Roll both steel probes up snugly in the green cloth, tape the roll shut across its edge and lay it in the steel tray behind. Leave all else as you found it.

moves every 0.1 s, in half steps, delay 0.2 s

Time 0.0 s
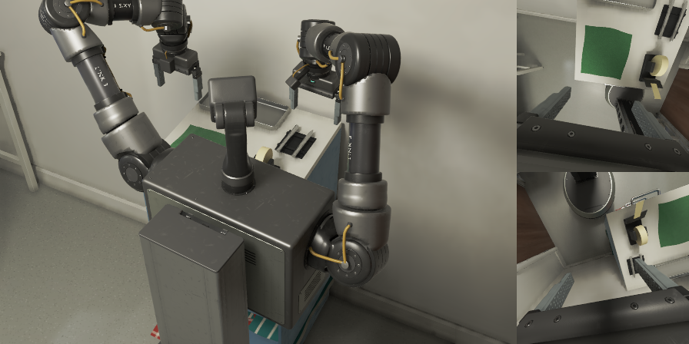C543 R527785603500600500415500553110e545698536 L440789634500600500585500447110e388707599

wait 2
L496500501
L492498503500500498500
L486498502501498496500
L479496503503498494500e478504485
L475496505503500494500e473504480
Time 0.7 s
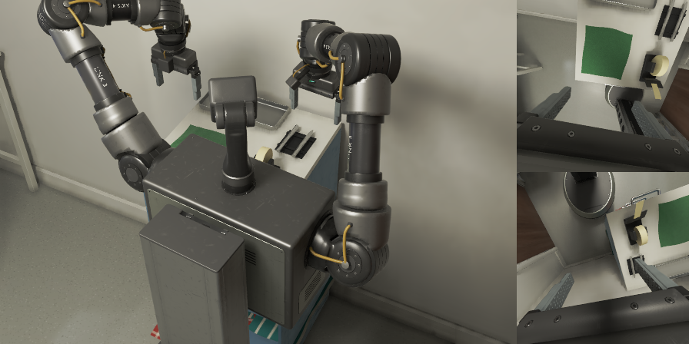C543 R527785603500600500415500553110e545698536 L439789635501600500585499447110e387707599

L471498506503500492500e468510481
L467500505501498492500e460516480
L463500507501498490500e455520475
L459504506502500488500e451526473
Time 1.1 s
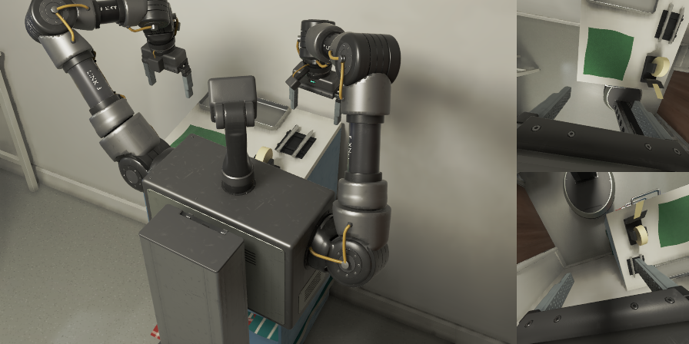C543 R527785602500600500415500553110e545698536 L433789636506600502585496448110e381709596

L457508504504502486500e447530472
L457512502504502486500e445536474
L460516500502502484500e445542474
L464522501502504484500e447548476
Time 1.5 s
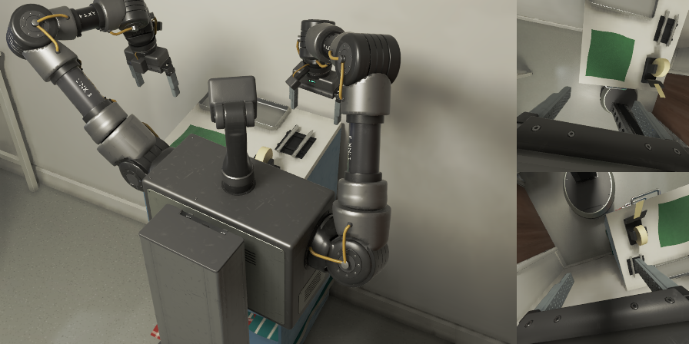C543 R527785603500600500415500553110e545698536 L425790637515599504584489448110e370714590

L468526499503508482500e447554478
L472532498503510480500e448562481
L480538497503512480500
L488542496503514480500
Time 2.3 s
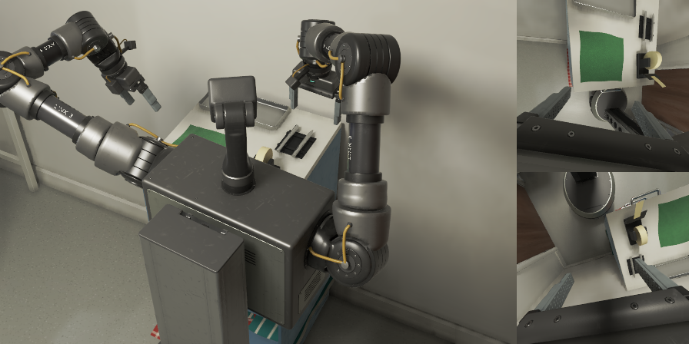C543 R527785602500600500415500553110e545698536 L415804637544590502569468435110e349740583

L543546498507530479500e492578529
L551544499509532481500e501572536
L559540498510534483500e510568544
L565534497512536484500e516560547
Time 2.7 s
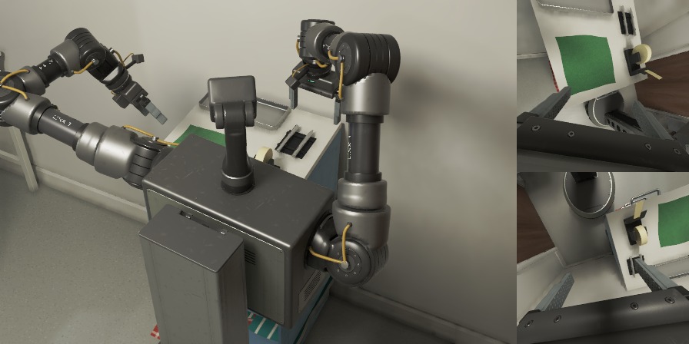C543 R527785603500600500415500553110e545698536 L421813636556583497552462423110e345757587

L567528497514536486500e525550550
L567522497516538488500e529540555
L569518496518538490500e534530557
L567514495518540490500e537520556
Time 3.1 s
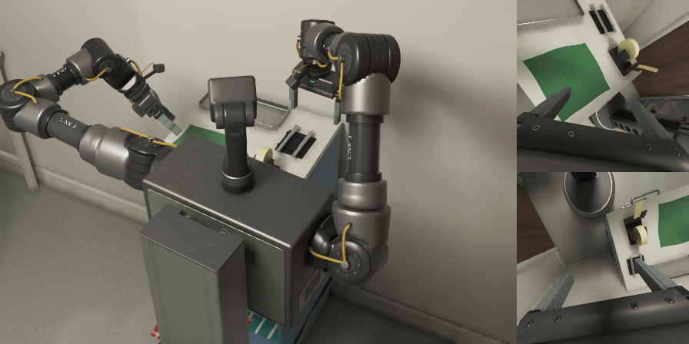C543 R527785603500600500415500553110e545698536 L436821636564576487522466408110e348770597

L563510497519540493500e539512554
L559506498521538497500e541502552
L555504498520536501500e545486553
L547502499517532506500e549472551
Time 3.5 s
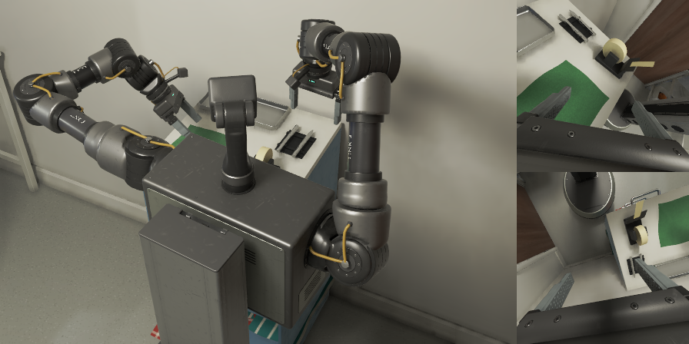C543 R527785603500600500415500553110e545698536 L450824635563574478492478403110e356775609

L536504499514526514500e552462550
L526504502511518522500e560456547
L517502508510514528500e562446545
L508498513510510530500e563436537
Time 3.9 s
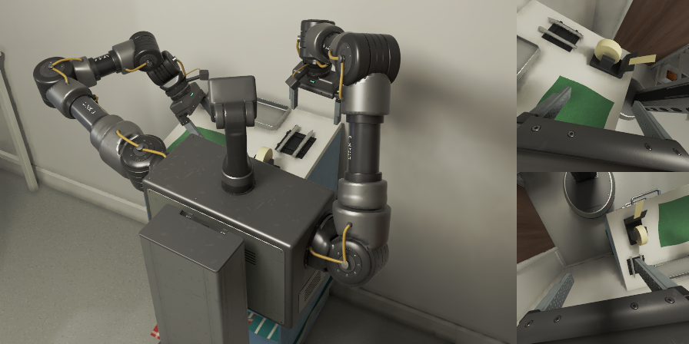C543 R527785603500600500415500553110e545698536 L459825635553581474472488405110e367770620

L499492518512506530500e559436529
L493488521514502530500e554436520
L487484522516502529500e551438513
L482480524516500527500e542436504
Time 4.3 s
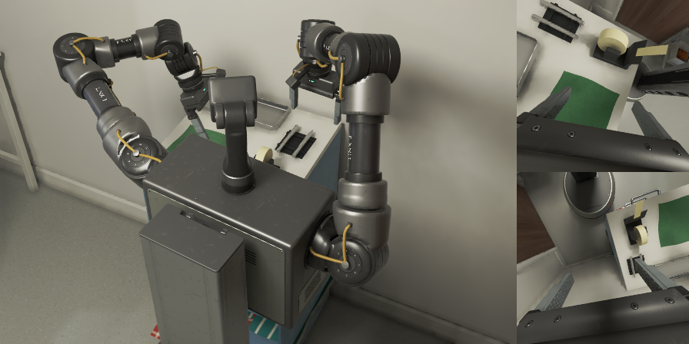C543 R527785603500600500415500553110e545698536 L460824638533592478468489406110e379758628

L478476525514498526500e540436500
L476476525515498524500e535444497
L479476523513498520500e531450494
L481478520512496518500e525456493
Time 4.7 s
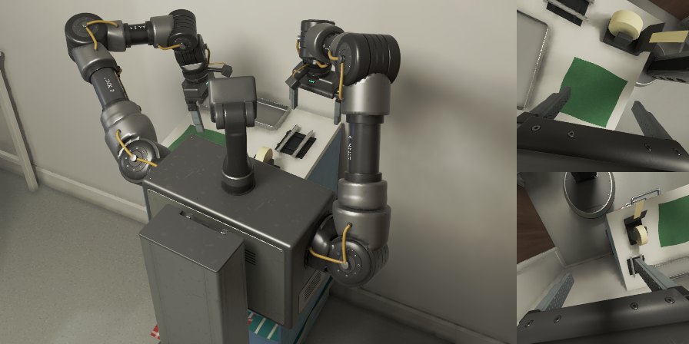C543 R527785603500600500415500553110e545698536 L456820644514598489470494405110e388745629

L482480516510496514500e521466493
L486482512508498511500e515472492
L488486510507498509500e511480493
L493492507e507488497
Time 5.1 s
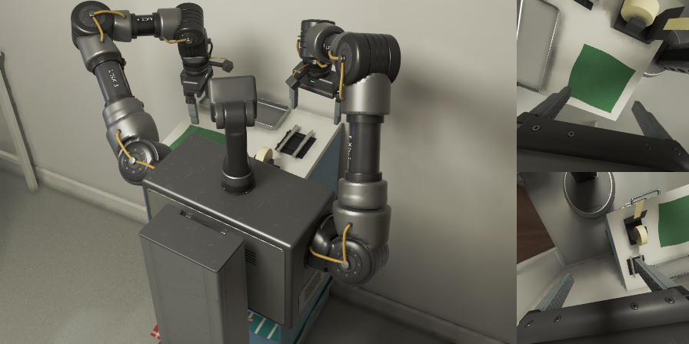C543 R527785603500600500415500553110e545698536 L452816648503600497473498404110e393735627

L498496502502500502500
hold
hold
L500500500
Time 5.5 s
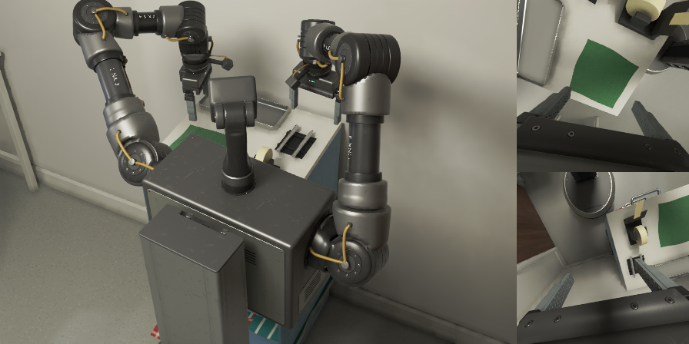C543 R527785603500600500415500553110e545698536 L451814649500600500473500404110e395732627

B500500498
B499500492
B499500484
B498500476
L504498499 B498500469
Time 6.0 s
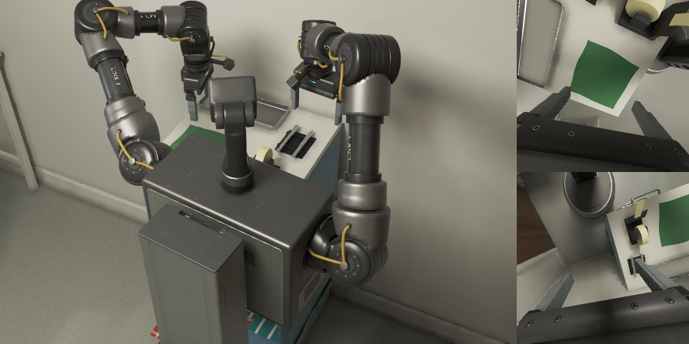C543 R528785602500600500416500554110e545698535 L453814649500600500472500404110e396732627

R504500499 B497500462
B497500456
L502500500 B496500449
B496500443
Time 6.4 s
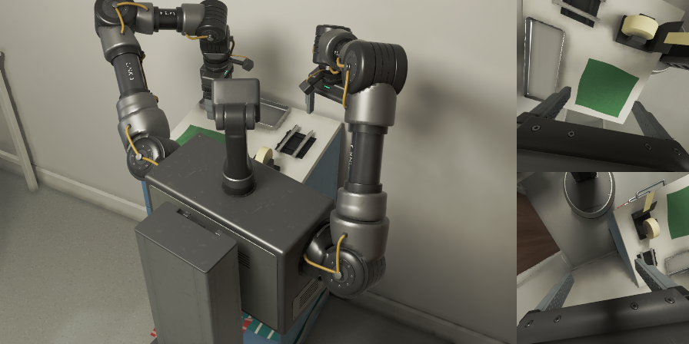C543 R538785595500600500421500562110e548698528 L467814650500600500463500407110e407732633

R501500496 B496500437
B495500433
R502498498 L502500498 B495500428
B494500424
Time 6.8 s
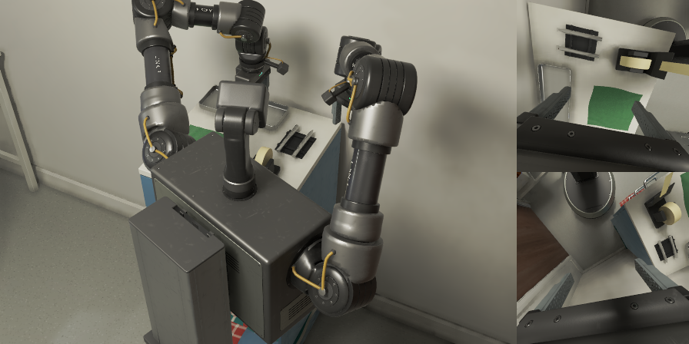C543 R552785582500600500433500574110e551698515 L492814648500600500448500415110e429732641

L500498498 B494500420
B494500418
L500498498 B494501416
R500500498 B494501415
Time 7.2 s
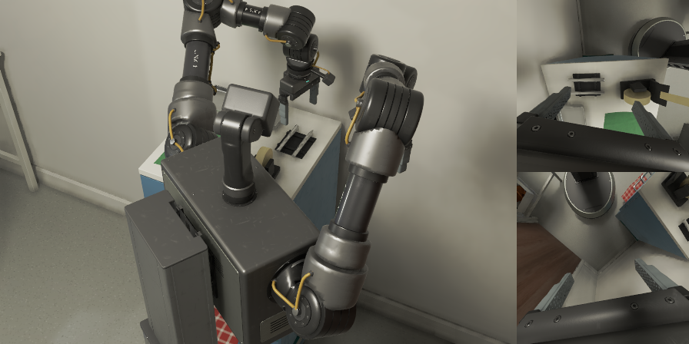C543 R567785561500600500452500588110e550698496 L523814639500600500430500429110e459732646

B494501414
B494501414
B493501414
B494501415
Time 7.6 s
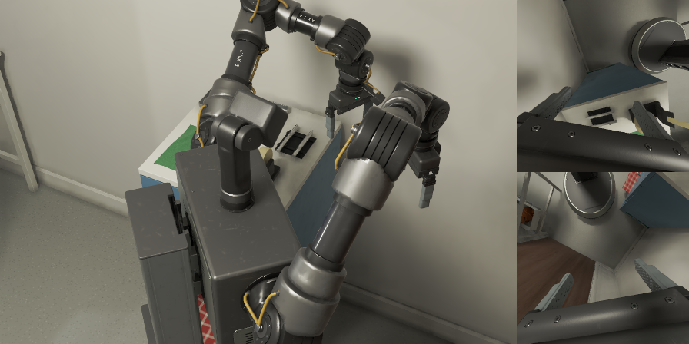C543 R578785534500600500475500597110e545698476 L555814620500600500414500449110e495732644

B494501417
B494501421
B494500424
B495500426
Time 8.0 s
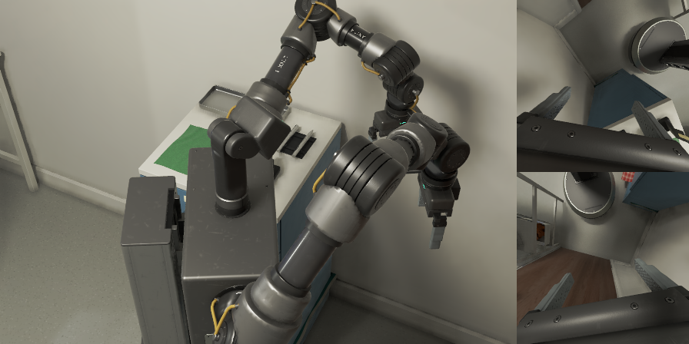C543 R581785506500600500500500600110e535698457 L580814595500600500404500471110e528732632

B495500432
B496500436
B496500442
L500500502 B496500448
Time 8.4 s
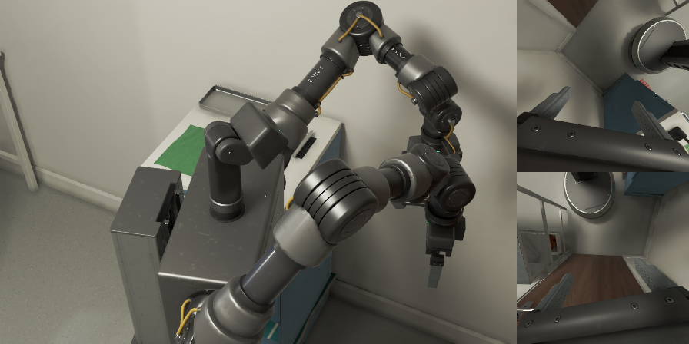C543 R579785482500600500521500598110e523698444 L597814569500600500400500492110e554732616

R500500502 B496500454
B497500460
L498500502 B498500467
B499500475
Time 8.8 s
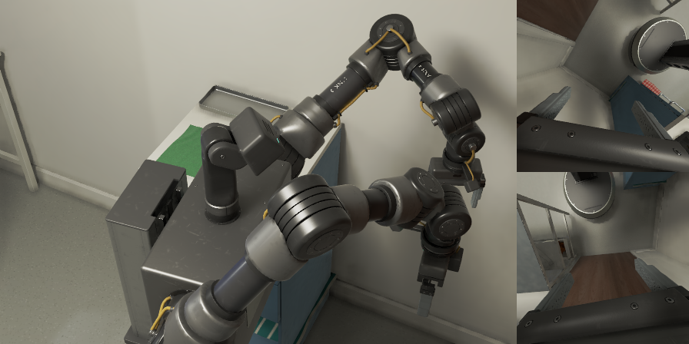C543 R574785466500600500535500594110e513698436 L605814550500600500400500507110e570732602

R500500502 L500500502 B499500482
R499500504 L499500504 B499500490
B498500496
B493500499
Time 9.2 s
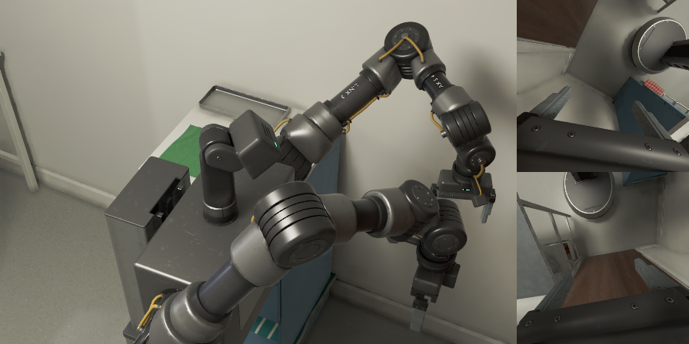C543 R571785458500600500542500591110e507698432 L607814540500600500401500514110e578732593

B485500498
B476500496
B467500493
R494496501 B459501492
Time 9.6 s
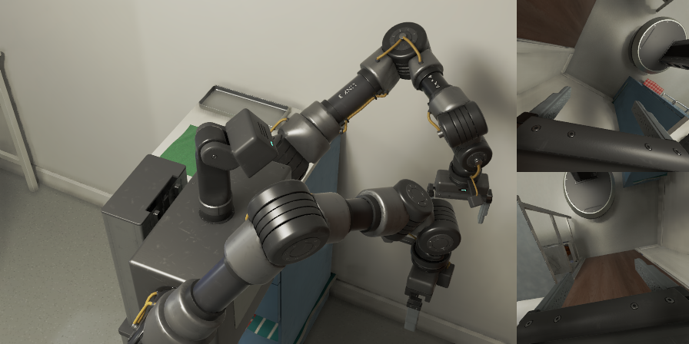C543 R568786460500600500542500591110e504698433 L604815541499600500401499515110e576733594

B452501490
B445501490
B439501490
B434501489
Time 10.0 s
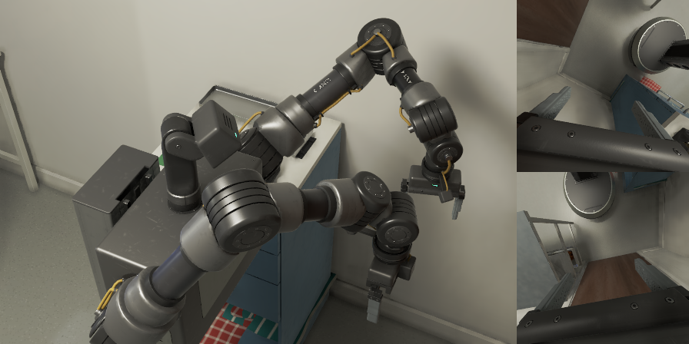C543 R550785464500600500545500589110e487698439 L589814545500600500402500517110e563733598

B431501488
B429501487
B427501486
B428501487
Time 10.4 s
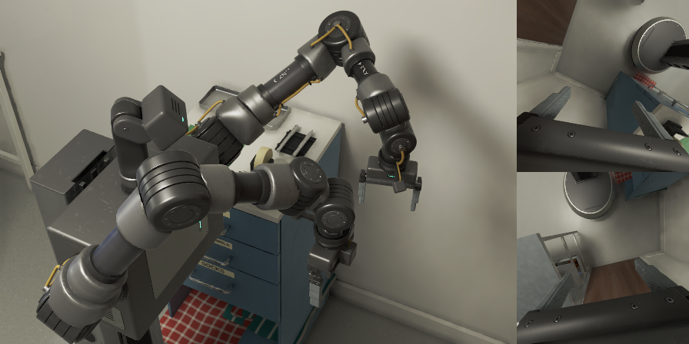C543 R523785474500600500548500588110e461698450 L565814553500600500402500521110e542733606

B430501487
B433501487
B436501488
B441501490
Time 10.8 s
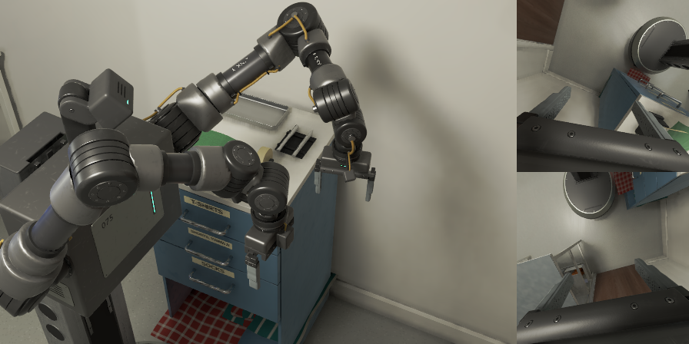C543 R495785485500600500551500586110e432698464 L540814562500600500403500525110e519733616

B447500491
B454500492
B461500492
B469500493
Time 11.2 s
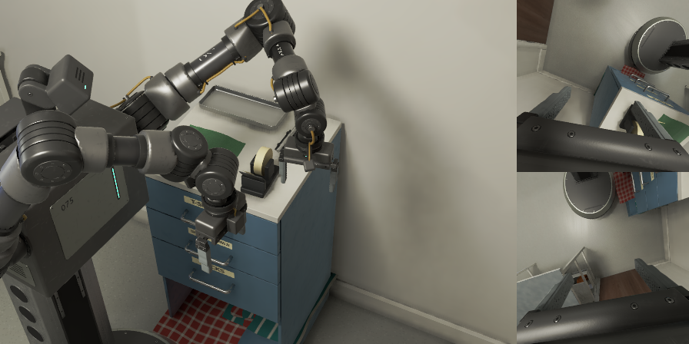C543 R472785495500600500554500584110e408698476 L520814571500600500404500528110e500733625

B478500495
B488500497
B496500500
B500500505
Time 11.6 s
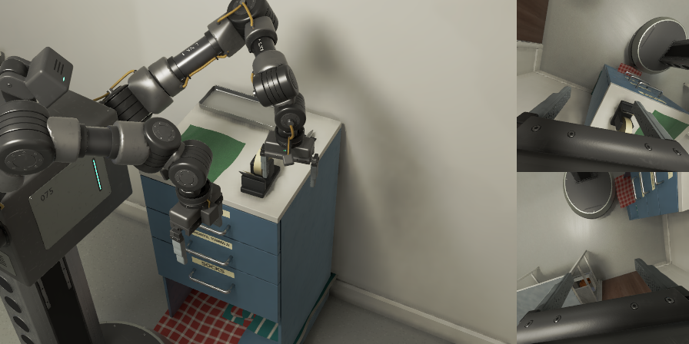C543 R462785499500600500555500583110e395698483 L510814574500600500404500529110e490733630

B500500512
B500500521
B500500529
R497498506 L497498504 B500500537
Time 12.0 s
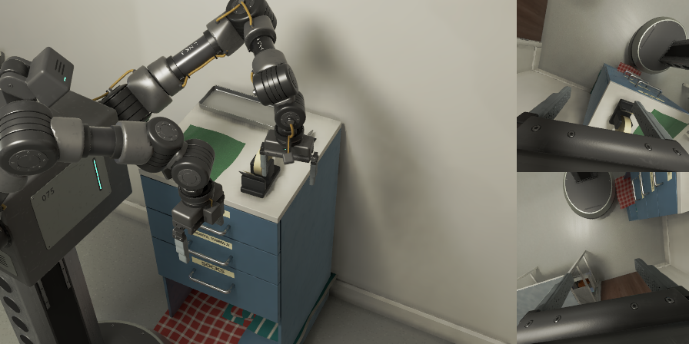C543 R463786501500600500553500585110e395698484 L510814577500600500404500527110e488733633

B500500543
L502500502 B500500550
L500500502 B500500557
B500500563
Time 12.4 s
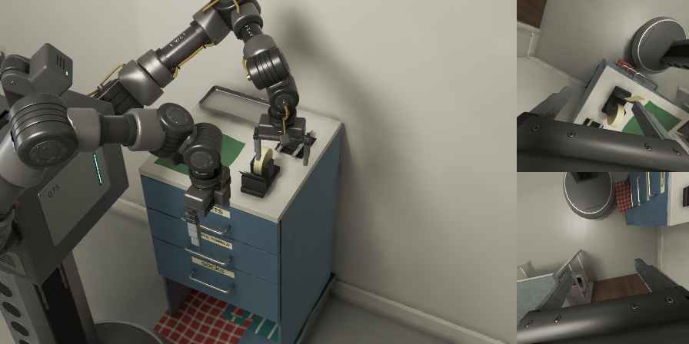C543 R468785514500600500543500590110e402698488 L506814595500600500401500516110e479733645

B500500567
B500500571
R500500500 B500500577
L498500500 B500500581
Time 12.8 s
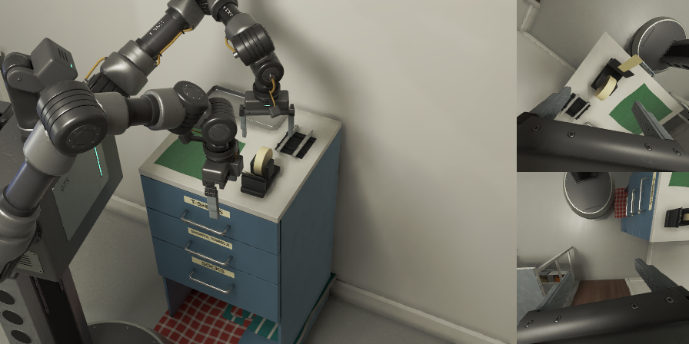C543 R474785534500600500526500597110e413698496 L495814621500600500400500497110e461733665

L498500502 B500500582
B500500584
B500500585
B500500586
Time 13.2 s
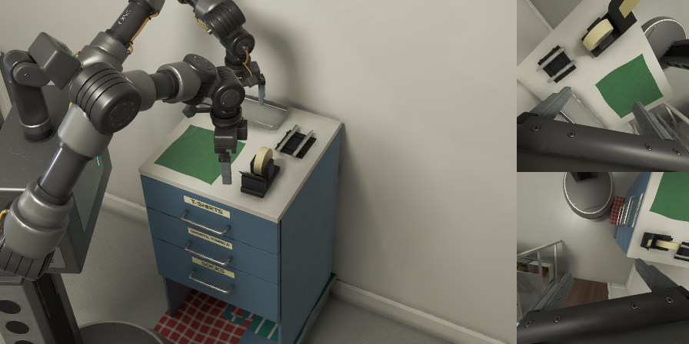C543 R475785562500600500502500600110e425698510 L476814651500600500403500474110e432733686

B500500586
B500500584
B500500583
B500500580
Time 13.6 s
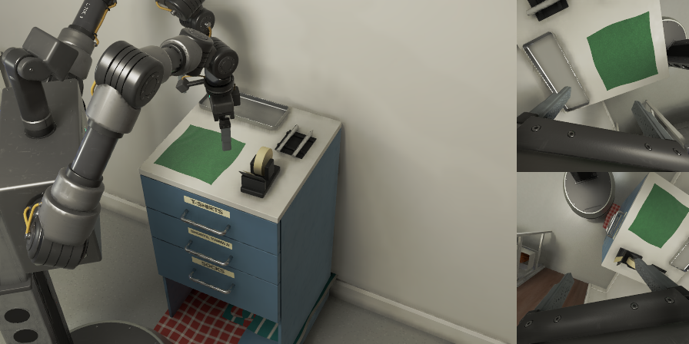C543 R469785590500600500477500597110e434698528 L447814677500600500413500450110e397733699

B500500578
B500500574
B500500568
B500500564
